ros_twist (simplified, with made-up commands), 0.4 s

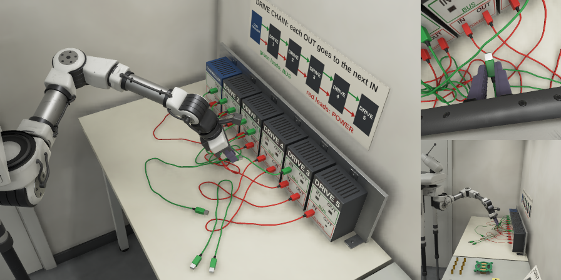R 812 4 118, 49 -13 -86, -23 -97 2, 14. Base. Camera 337 -820 1053, 32 66 -68, 90 -43 1

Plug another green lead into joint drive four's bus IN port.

twist: {linear: {x: 0.154, y: 0.033, z: 0.003}, angular: {x: -0.03, y: 0.00, z: 0.54}}
gripper: {position: 0.007}
cmd_vel: {linear: {x: 0.000, y: 0.000}, angular: {z: 0.000}}
